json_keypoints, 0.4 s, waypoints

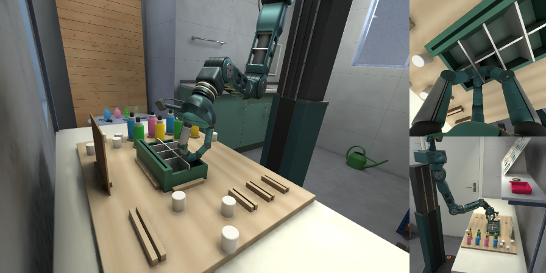R 441 287 929, 16 4 -99, -64 -76 -13, 0, tips 0 -7 150, 9 5 151, -6 3 150. Base. Camera 536 728 1158, -27 -89 -35, -96 27 8
{"arm": {"points": [421.7, 282.7, 1047.0, 447.6, 294.6, 930.0, 434.9, 279.4, 927.3], "thumb": [0.0, -7.2, 149.7], "index": [9.4, 5.4, 151.2], "middle": [-5.9, 3.4, 149.9]}, "base": [0.0, 0.0, 0.000]}

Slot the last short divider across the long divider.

{"arm": {"points": [421.4, 282.1, 1055.2, 456.4, 305.0, 940.1, 425.3, 267.9, 933.6], "thumb": [0.0, -22.3, 153.2], "index": [18.8, 10.6, 152.8], "middle": [-19.8, 11.8, 152.6]}}
